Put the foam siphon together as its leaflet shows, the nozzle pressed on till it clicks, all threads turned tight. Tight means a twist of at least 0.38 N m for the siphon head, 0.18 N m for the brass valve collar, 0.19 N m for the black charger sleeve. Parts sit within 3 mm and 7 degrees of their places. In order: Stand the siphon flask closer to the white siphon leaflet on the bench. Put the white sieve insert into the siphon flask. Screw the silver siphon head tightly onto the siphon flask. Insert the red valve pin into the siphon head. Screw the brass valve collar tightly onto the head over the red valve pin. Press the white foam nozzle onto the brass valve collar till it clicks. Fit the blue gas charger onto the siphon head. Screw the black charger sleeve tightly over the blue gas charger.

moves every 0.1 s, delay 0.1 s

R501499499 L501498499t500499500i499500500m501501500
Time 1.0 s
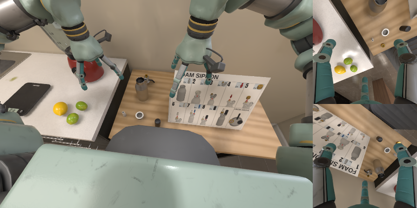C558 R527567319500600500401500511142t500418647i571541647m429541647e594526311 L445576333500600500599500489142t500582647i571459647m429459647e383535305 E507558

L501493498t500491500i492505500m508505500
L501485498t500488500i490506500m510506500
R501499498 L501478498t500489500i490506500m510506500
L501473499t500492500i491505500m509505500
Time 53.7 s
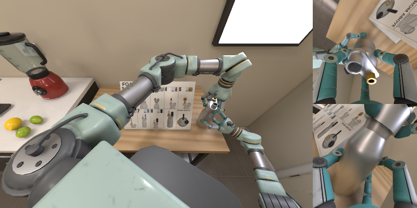C548 R577633349427499569569501573066t500439646i520523644m480524643e596621242 L574609345500600500413500550051t500533646i529482646m470484646e503552340 E533547

L499499500500576500500
L499499500500577500500i471522483
L499499500500577500500
L499499500500577500500
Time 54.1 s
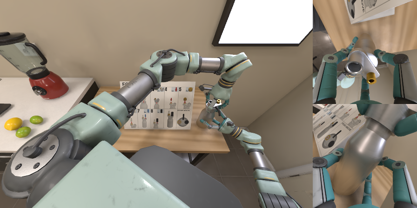C548 R577633349427499569569501573066t500439646i520524643m480524643e597621242 L574610345500600500479500598051t500533646i529483646m470484646e504548340 E533547

L499499500500577500500
L499499499500577500500
L499499499500577500500
L499499499500577500500
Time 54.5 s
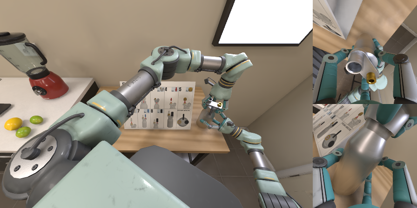C548 R577633349427499569569501573066t500439646i520524643m480524643e597621242 L575610345499600500559500581052t500534646i529483646m470484646e504545339 E533547

L499499499500577500500
L499499499500576500500e503500498
L499499499500576500500
L498499498500577500500
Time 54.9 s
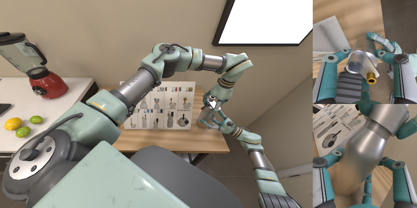C548 R577633349427499569569501573066t500440646i520524643m480524643e597621242 L575610345499600500599501511052t500534646i530483646m470484646e505543338 E533547

L498499498500577500500
L498499498500577500500
L498499499500577500500
L498499499500577500500
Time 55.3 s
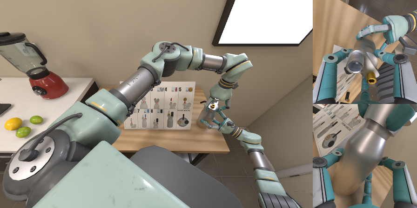C548 R577633349427499569569501573066t500439646i520524643m480524643e597621242 L575610345500600500567500426052t500534646i530483646m470484646e505541338 E533547

L498499499500577500500
L498499499500577500500
L498499499501577500500
L498499499500575500500
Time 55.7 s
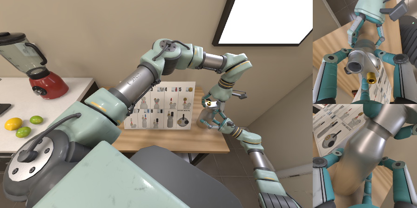C548 R577633349427499569569501573066t500439646i520524643m480524643e597621242 L574610345500600500500500400052t500534646i530483646m470484646e505539338 E533547

L498499499500568500500
L498499499500557500500
L498499499500538500500
hold
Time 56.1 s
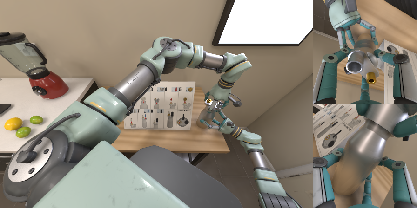C548 R577633348427499569569501573066t500439646i520524643m480524643e596621242 L574610345500600500431500428052t500534646i530483646m470484646e505538338 E533547

hold
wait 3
Lt500481493i477517488m524513489
L498498499t500493498i492506497m509505497
Lt500501500i501500500m499500500
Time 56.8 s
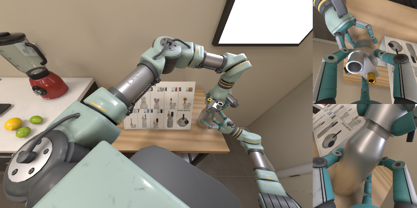C548 R577633348427499569569501573066t500439646i520524643m480524643e596621242 L574610345500600500426500433054t500535646i531482646m470483646e505538338 E533547

L498497499t500502500i501499500m498499500
L498492499t500503500i502499500m497499500
L498487499500498500500t500504500i503499500m497499500
L499483500500487500500t500512500i511494500m489494500
L499482500500471500500t500516500i516491500m483490500
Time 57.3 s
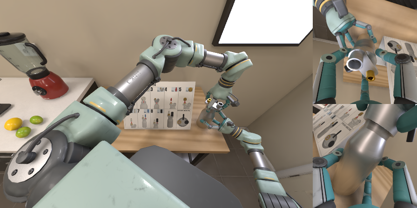C548 R577633348427499569569501573066t500439646i520524643m480524643e596621242 L574608345500600500428500430065t500540646i535480646m465479647e504536337 E533547

L499476499501453500500t500514500i516491500m483491499
L499472499501439500500i508496500m486493499
L499476499501431500500i501499500m497499500
L499485499500428499500m503502500
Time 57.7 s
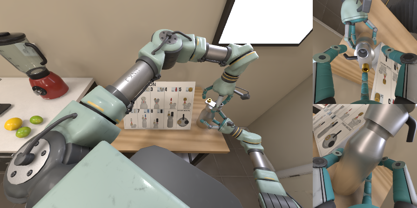C548 R577633348427499569569501573066t500439646i520524643m480524643e597621242 L574601345500600501469501405097t500553646i549472646m448470646e504533337 E533547

L499493499500426499500e502505500
L498497500500426499500m504502500e502509502
L498499500500425500500
L498499499500425500500
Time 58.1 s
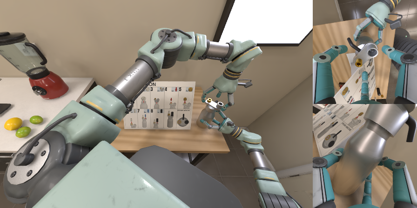C548 R577633349427499569569501573066t500439646i520524643m480524643e597621242 L574598345500600501556501417093t500554646i547473647m452473646e504533337 E533547

L499499499500425500500
L499499499500426500500
L499499499500426499500
L498499499500426499500
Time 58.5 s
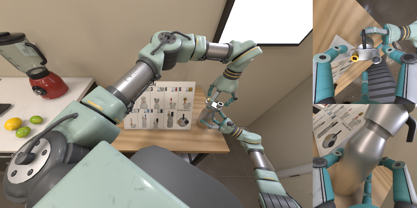C548 R577633349427499569569501573066t500439646i520524643m480524643e597621242 L575599345499600500599501484092t500554646i547473647m453473646e504534337 E533547

L498499499500425500500
L498499500500425500500
L499499500500425500500
L499500499500425500500
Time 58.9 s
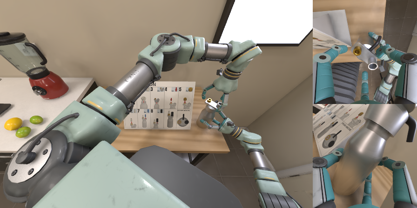C548 R577633348427499569569501573066t500439646i520524643m480524643e597621242 L574599345500600500585500553092t500554646i547473647m453473646e504535338 E533547

L498509499500425500500
L498519499500427500500
L498523499500434500500
L499521499500445500500e502524502
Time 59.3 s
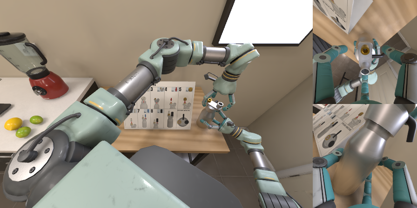C548 R577633349427499569569501573066t500439646i520524643m480524643e597621242 L574602345500600500521500598092t500554646i547473647m453473646e504539338 E533547

L499518500500463500500e502520501
L499516499e501519501
L498511499e502511500
Le501508500
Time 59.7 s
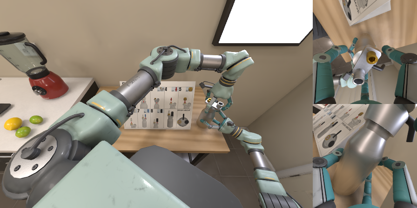C548 R577633349427500569569501573065t500439646i520524643m480524643e597620242 L574608345500600499480500598092t500554646i547473647m453473646e504546339 E533547

hold
hold
hold
hold
L499500500t500497500i496502500m504502500
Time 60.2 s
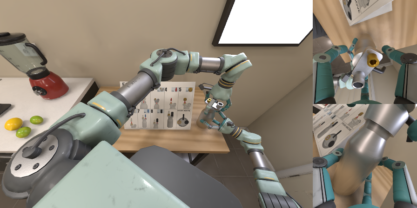C548 R577634348427499569569501573065t500439646i520524643m480524643e597621242 L574610345500600499480500598092t500554646i547473647m453473646e504547340 E533547

Lt500489500i490506500m511506500
Li490506500
Lt500488500i490506500m511506500
L499499499t500488500i490506500m510506500
Lt500488500i490506500m510506500
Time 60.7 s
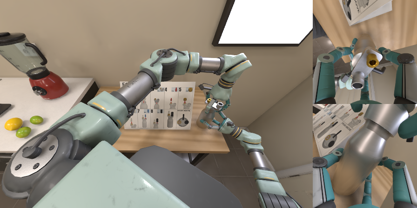C548 R577634348427499569569501573065t500439646i520524643m480524643e597621242 L574610345500600499480500598067t500541646i536479647m464479646e504547340 E533547

Lt500499500i490506500m510506500
L499499498500502500500t500496499i495503499m505503499
L498499498500514500500t500485495i482510493m518511493
L498499499501529500500t500473490i471516485m529516485
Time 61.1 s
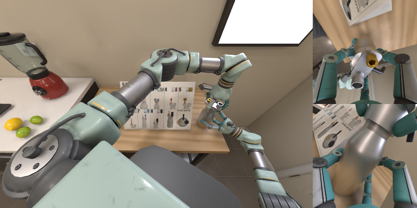C548 R577634348427499568568501573065t500439646i520524643m480524643e597621242 L574610345500600499481501598056t500538647i531483647m469483647e504547340 E533547

L498499500501547500500t500474489i469517483m532517483
L499499500501560500500t500476491i470518484m533515484
L499499500501569500500t500477491i471519484m533514484
L499499500501573500500
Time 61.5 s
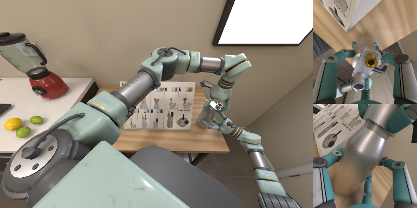C548 R577634348427499569569501573065t500439646i520524643m480524643e596621242 L574610345500600500522500598051t500533645i529482646m469485646e504546339 E533547

Ri491484494m507482494 L499499500501574500500m534513483
L499499500501575500500
L499499500500575500500
Rt500529498i489484493m508482494 L499499500500575500500
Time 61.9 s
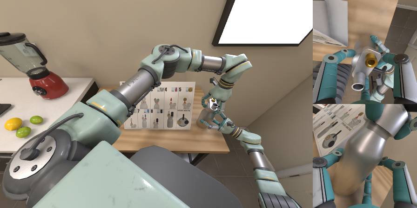C548 R577634349427499569569501573065t500439646i520523643m480524643e596621242 L575611345499600500585500553051t500533645i529482646m469485646e505543339 E533547

Rt500530498i488483492m510481493 L499498500500575500500
L499499500501575499500m534512484
Rt500532497i487482492m511480492 L499499500501575499500
L499499499501575499500
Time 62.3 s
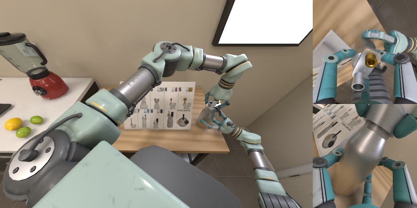C548 R577633349427499569569501573065t500439646i519523643m480524643e596621242 L575611345499600501596501474051t500533645i529483646m469485646e505541338 E533547

L499499500500575500500
L499499500500575500500
L499499500500575500500
L499499499500575500500
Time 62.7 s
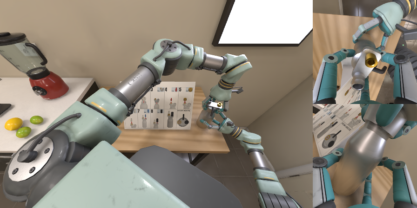C548 R577633349427499569569501573065t500439646i519523643m480524642e597621243 L575611345500600501547501412051t500533645i529483646m470484646e505539338 E533547

L499499499500575500500m534511484
L499499499500574500500
L499499499500566500500
L499499499500556500500
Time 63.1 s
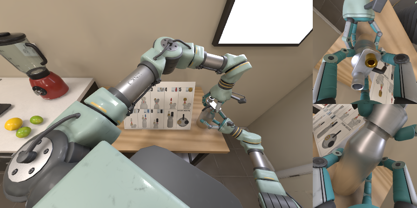C548 R578633349427499569569501573065t500439646i519523643m480524642e597621243 L575611345501600501458501409051t500533645i530483646m470484646e505538337 E533547

L499499499500537500500
hold
L499498499500508499500
hold
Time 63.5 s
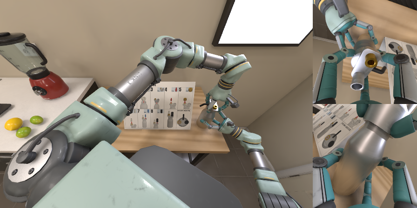C548 R578633349427499569569501573065t500439646i519523643m480524642e597621242 L575611345501600500426501433051t500533645i530483646m470483646e505537337 E533547

Ri487481492m511479493
hold
Lt500483494i475514489m527509489
Lt500494499i491505498m510503498
L499497499t500501500i501500500m499500500
Lt500502500i502499500m498499500
